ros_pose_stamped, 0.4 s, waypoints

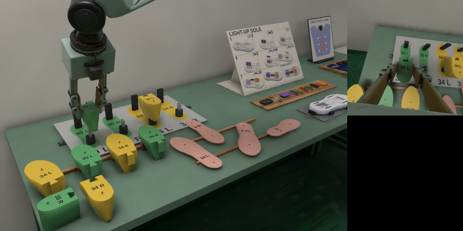R 756 -793 148, -3 -41 -91, -100 3 2, 53. Camera 1027 97 570, -49 -75 -45, -83 55 0
pose: {position: {x: 0.7555, y: -0.7931, z: 0.1481}, orientation: {x: 0.681, y: -0.702, z: 0.139, w: 0.157}}
gripper: {position: 0.0528}

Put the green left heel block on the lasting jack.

pose: {position: {x: 0.7546, y: -0.8237, z: 0.1361}, orientation: {x: 0.679, y: -0.700, z: 0.151, w: 0.160}}
gripper: {position: 0.0431}
